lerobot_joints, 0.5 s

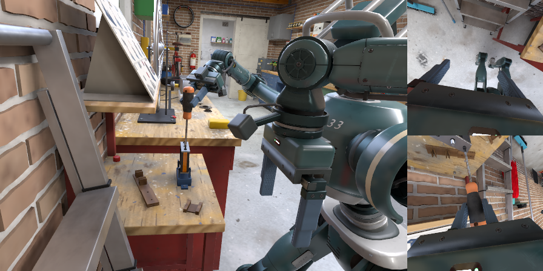R joints 132 79 -101 125 -71 58 6, 422 -214 288, 57 55 -61, -70 72 0, 33. L joints -11 126 35 123 -50 86 -133, 320 266 227, 0 0 -100, 0 -100 0, 110. Torso joints 302. Base. Camera 493 573 444, -15 -94 -32, -99 13 6
{"right_j1.pos": 132.0, "right_j2.pos": 79.2, "right_j3.pos": -100.9, "right_j4.pos": 125.4, "right_j5.pos": -70.7, "right_j6.pos": 58.0, "right_j7.pos": 6.3, "right_grip.pos": 30, "left_j1.pos": -11.2, "left_j2.pos": 125.8, "left_j3.pos": 35.1, "left_j4.pos": 123.1, "left_j5.pos": -49.8, "left_j6.pos": 86.3, "left_j7.pos": -133.4, "left_grip.pos": 100, "t1.pos": 302.1, "forward.pos": 0.0, "left.pos": 0.0, "turn_left.pos": 0.0}

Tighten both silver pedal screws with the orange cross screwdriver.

{"right_j1.pos": 135.2, "right_j2.pos": 74.5, "right_j3.pos": -100.4, "right_j4.pos": 134.3, "right_j5.pos": -92.2, "right_j6.pos": 65.4, "right_j7.pos": 44.4, "right_grip.pos": 0, "left_j1.pos": -11.2, "left_j2.pos": 125.9, "left_j3.pos": 35.1, "left_j4.pos": 123.0, "left_j5.pos": -49.8, "left_j6.pos": 86.3, "left_j7.pos": -133.5, "left_grip.pos": 100, "t1.pos": 301.9, "forward.pos": 0.0, "left.pos": -0.1, "turn_left.pos": 0.0}
